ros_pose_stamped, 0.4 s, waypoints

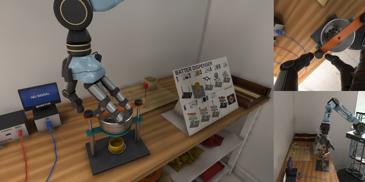R 759 65 224, 0 0 -100, -100 -5 0, 35, tips 0 -30 176, 30 125 157, 0 28 178, -30 125 157. Camera 465 406 520, 32 -82 -47, -93 -37 2
pose: {position: {x: 0.7591, y: 0.0645, z: 0.2239}, orientation: {x: -0.723, y: 0.691, z: 0.001, w: 0.000}}
gripper: {position: 0.0350}
thumb: {thumb_x: 0.0000, thumb_y: -0.0301, thumb_z: 0.1759}
index: {index_x: 0.0303, index_y: 0.1246, index_z: 0.1569}
middle: {middle_x: 0.0000, middle_y: 0.0281, middle_z: 0.1780}
ring: {ring_x: -0.0303, ring_y: 0.1245, ring_z: 0.1569}

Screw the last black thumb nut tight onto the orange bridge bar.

pose: {position: {x: 0.7586, y: 0.0643, z: 0.2225}, orientation: {x: -0.743, y: 0.670, z: 0.002, w: 0.000}}
gripper: {position: 0.0335}
thumb: {thumb_x: 0.0000, thumb_y: -0.0282, thumb_z: 0.1759}
index: {index_x: 0.0303, index_y: 0.1247, index_z: 0.1568}
middle: {middle_x: 0.0000, middle_y: 0.0267, middle_z: 0.1779}
ring: {ring_x: -0.0303, ring_y: 0.1246, ring_z: 0.1569}
